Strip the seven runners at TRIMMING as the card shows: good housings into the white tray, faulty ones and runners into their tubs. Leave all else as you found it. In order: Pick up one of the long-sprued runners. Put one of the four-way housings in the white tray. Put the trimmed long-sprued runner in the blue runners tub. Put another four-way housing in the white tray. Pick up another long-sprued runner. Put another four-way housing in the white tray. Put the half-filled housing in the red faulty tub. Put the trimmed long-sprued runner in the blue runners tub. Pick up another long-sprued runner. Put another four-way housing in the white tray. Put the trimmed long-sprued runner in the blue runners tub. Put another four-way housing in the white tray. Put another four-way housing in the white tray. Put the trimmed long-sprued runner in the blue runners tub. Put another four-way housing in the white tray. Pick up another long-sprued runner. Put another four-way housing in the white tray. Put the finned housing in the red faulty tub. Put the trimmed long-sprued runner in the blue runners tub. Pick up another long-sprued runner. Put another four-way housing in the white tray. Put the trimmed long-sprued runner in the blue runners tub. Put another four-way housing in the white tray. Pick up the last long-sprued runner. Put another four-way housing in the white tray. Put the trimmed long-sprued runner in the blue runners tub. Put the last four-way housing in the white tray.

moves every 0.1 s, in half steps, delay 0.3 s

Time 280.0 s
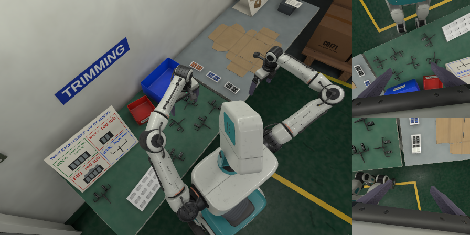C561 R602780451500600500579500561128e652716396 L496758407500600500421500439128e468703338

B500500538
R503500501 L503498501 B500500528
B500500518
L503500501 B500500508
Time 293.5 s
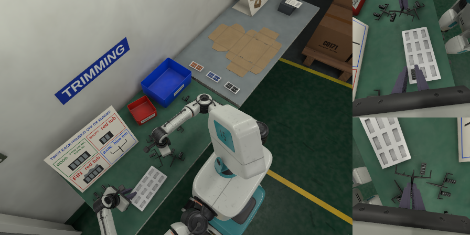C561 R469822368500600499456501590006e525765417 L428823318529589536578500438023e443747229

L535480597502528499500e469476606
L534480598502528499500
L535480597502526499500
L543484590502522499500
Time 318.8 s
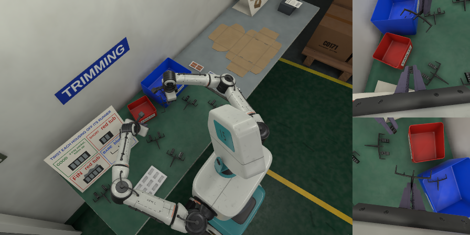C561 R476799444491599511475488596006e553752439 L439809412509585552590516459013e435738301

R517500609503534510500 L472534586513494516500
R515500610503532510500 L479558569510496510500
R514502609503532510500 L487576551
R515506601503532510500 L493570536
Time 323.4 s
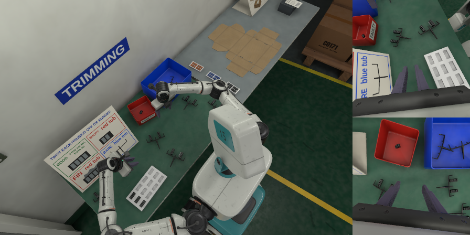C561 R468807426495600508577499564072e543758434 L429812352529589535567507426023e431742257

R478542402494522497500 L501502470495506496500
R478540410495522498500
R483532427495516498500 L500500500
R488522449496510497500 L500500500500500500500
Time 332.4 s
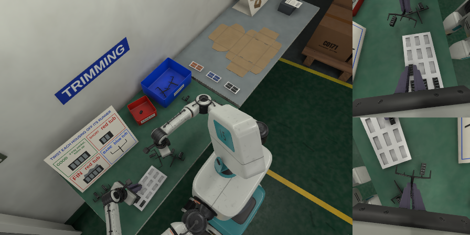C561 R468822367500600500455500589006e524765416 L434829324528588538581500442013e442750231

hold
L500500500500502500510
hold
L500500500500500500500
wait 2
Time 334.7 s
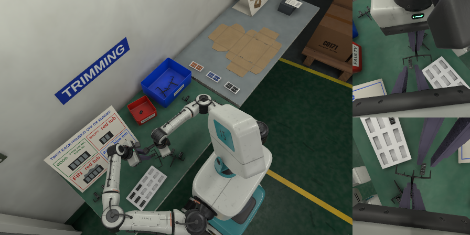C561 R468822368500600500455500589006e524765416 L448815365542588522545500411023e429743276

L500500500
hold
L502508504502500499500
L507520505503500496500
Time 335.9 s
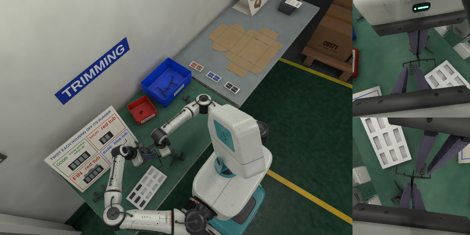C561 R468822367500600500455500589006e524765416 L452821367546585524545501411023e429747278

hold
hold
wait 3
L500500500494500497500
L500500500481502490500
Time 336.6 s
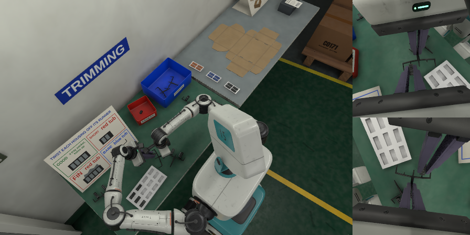C561 R468822367500600500455500589006e524765416 L452821367546585524545501411013e429747278

L501502502473502485500
L499502503471502484500
L498500501470502487500
L500500500473502488500
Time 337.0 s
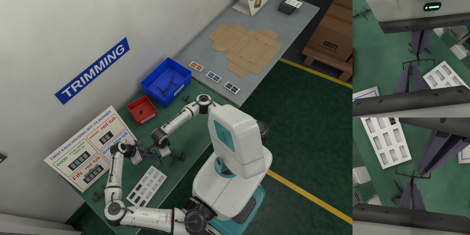C561 R468822367500600500455500589006e524765416 L452821367551585516544490411013e429747282

R508496510 L490498490480500493500
R522486524 L471496468493496499500e497488486
R524478544501500502500 L464498447502488508500
R513472566504500503500 L474504428508482514500
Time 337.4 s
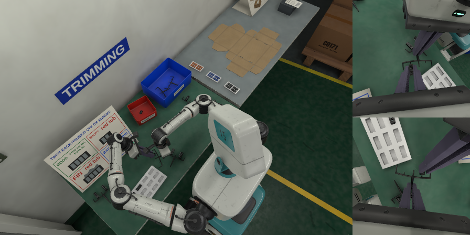C561 R469822368500600500455500589006e524765416 L452821367560580498541467415013e432750297

R503468583504500503500 L486510416510478518500
R498464592504500503500 L490510412511474517500
R499462597505500504500 L489508410513474516500
R497462598505502504500 L489510410513474516500
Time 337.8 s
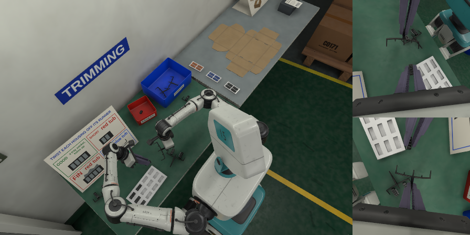C561 R472816379498600502455498589006e530763423 L445821354553585505552473419013e429746284

R498464599506502503500 L490510412514474513500
R497464598506500503500 L490510412513476511500
R499462597506500506500e536472524 L492510424512478509500
R499464597506500506500 L494508444510484506500e554518420
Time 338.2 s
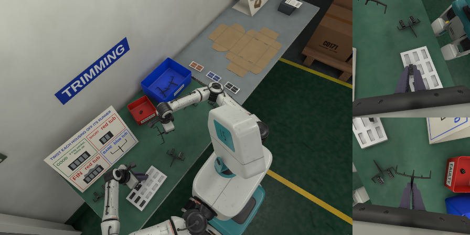C561 R472808401495600504455494589006e539759431 L443823335539589524570489430013e432745251

R498468599506500503500 L497504465506490503500
R497474602506500503500
R497484602506500506500
R498492604506500506500
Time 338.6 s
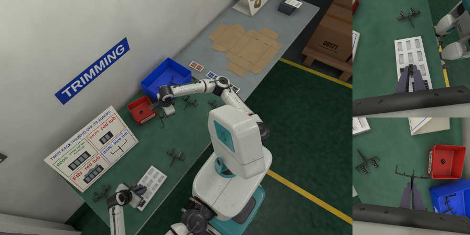C561 R472800422492599508455489589006e546753436 L441825320528588538580500440013e445750226

R498498604507500505500 L500500500
R497500602507500505500
R497500602506500506500
R498500604506500506500
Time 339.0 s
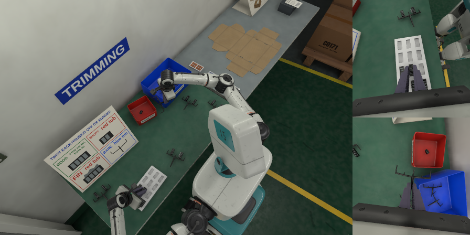C561 R471797445489599511456485588006e551750438 L441825319528588538581500441013e447750224

R497500602507502505500
R495500599507502505500
R495500585507500505500
R496498564
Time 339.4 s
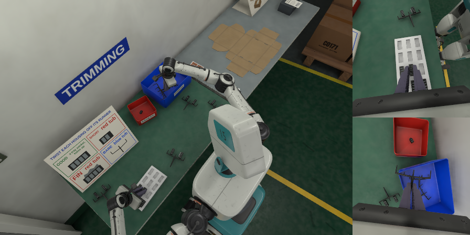C561 R471797468485598515456480588006e551750438 L441825319528588538581500441013e447750224

R498498538504500503500
R497500515
hold
hold
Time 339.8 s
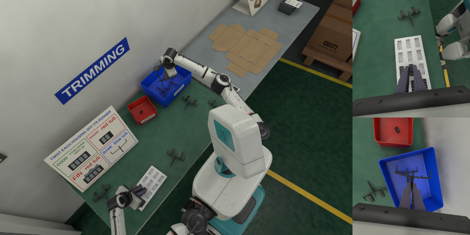C561 R471797484483597517457477587006e546748436 L441825319528588538581500441013e447750224

hold
R499536498 L499510498
R499574498 L499518498498500501500
R500596500e516544507 L500520500
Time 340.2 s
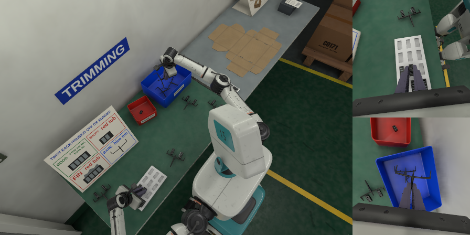C561 R470797485482597518457475587006e546747435 L441825319528588538581500441013e447750224

R500596500e514542504 L500514500
R501578497e510538501 L499508498
R500554500e508526498
R500528500
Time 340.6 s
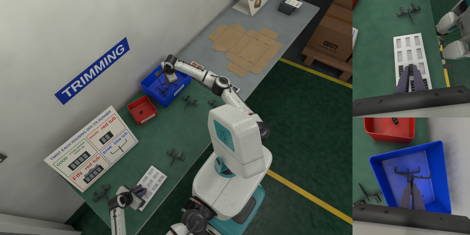C561 R470813485483597518457476587006e547754436 L441829319528588537581500441013e446751225

hold
hold
hold
hold
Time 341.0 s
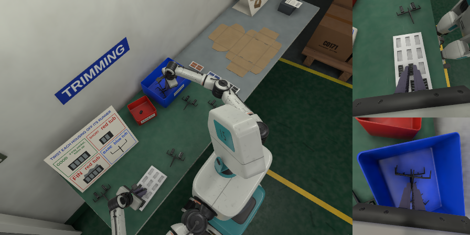C561 R470824485482597518457476587006e548760436 L441829319528588538581500441013e446751225

hold
R501500502500500500540 L500500500500500500510
R501500502500500500540
R500500500500500500540
R500500500500500500540
R500500500500500500540
R500500500500500500530
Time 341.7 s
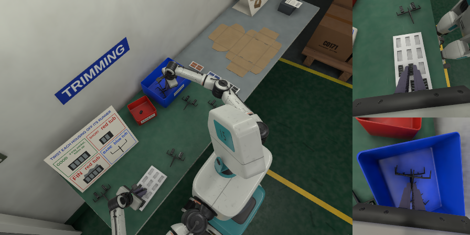C561 R470823485482597518457476587006e548760436 L441829319527588538581500441019e446751225

hold
hold
hold
hold
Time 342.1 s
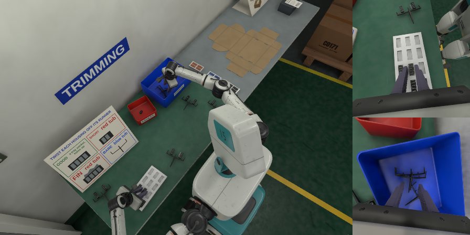C561 R470823485482597518457476587046e548760436 L441829319527588538581500441023e446751225

R500486500 L498490501501502502500
R500462500 L494470501499506503500
R500434500 L480466502499516507500
R500414500 L462480505498530513500
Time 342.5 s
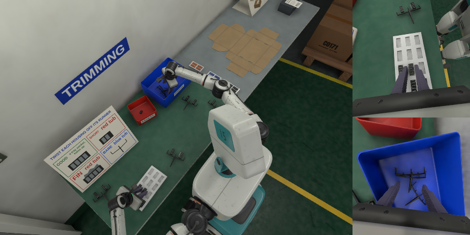C561 R470823485482597518457476587072e548760436 L441829319527588538581500441023e446751225

R501414490 L442492507496546518500
R503428473 L425498509496560523500e459472566
R507454450498500496500 L417498511495568523500e457474579
R508484427495500496500 L414496511494570522500e462480580
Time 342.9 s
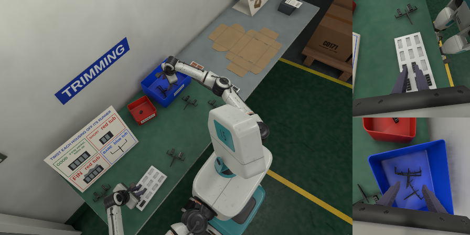C561 R471810485482597518457475587072e548754437 L437824319527590534573504431023e444749227

R510504410494500494500e526504511 L415498508494572517500
R513508399494500494500 L414498509493572516500
R514508396493500495500 L414498511493572513500
R515510396493500495500 L414500511491574509500
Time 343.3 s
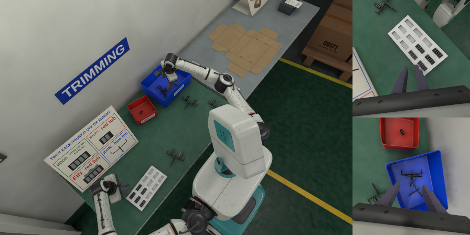C561 R471799477483597518457476587072e552751438 L422823321525595520537510407023e435744243

R514510394492500493500 L414500511491572505500
R513512395492500493500 L416498510490570503500
R511514396493500495500 L429500507492562502500
R512514393493500495500e485506494 L446500505493546499500
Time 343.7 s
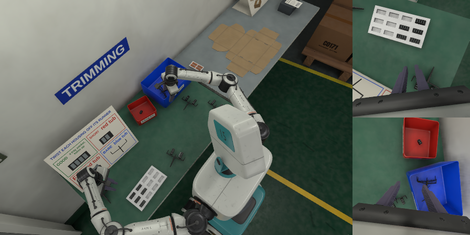C561 R475801453487598515456481588072e556753440 L400822324522598500475505403023e430743264

R513516392492500493500 L467500502496528500500
R513514395492500493500 L487502501
R513516395493500495500 L495502498
R514514396494500494500e470488487 L497502499499500503500
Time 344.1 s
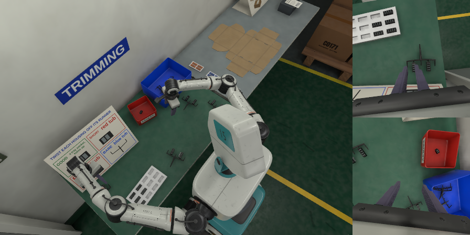C561 R477803430490599510456486589072e555755440 L385822326519597485435501424023e430748288

R514514396494500494500e466482484
R512512397493500495500e462496480
R513514399493498495500 Le499496503
R512514402493498495500
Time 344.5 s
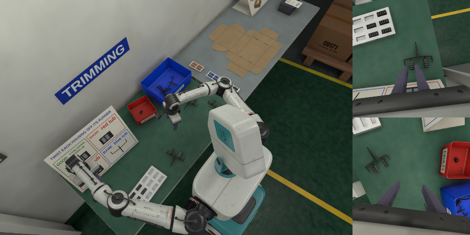C561 R480806410494600507456491589072e549755437 L384822326518597484431500427023e430748291

R510512415495500496500
R508510436495500496500
R505504463
R503502485
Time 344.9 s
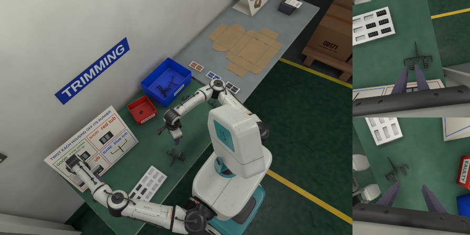C561 R483809385498600502455497589072e540755432 L383822326517597483431500427023e431748291

hold
hold
hold
hold
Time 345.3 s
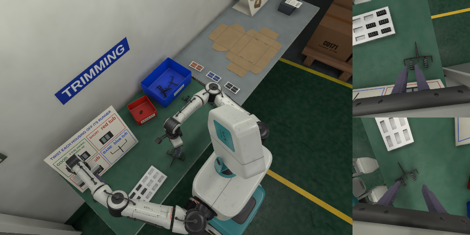C561 R484811375500600500455499589072e535756429 L383822326517597483431500427023e430748291

L502522495
L506544490499500498500
L507546492
L506534494
L504520498
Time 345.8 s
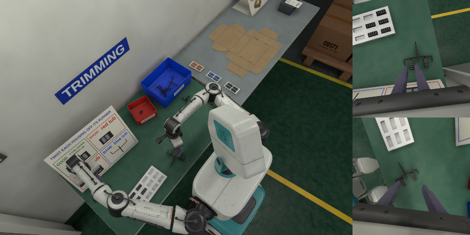C561 R484811375500600500455500589072e535756429 L384824325517597483431500427023e430748290

hold
L500500500
hold
hold
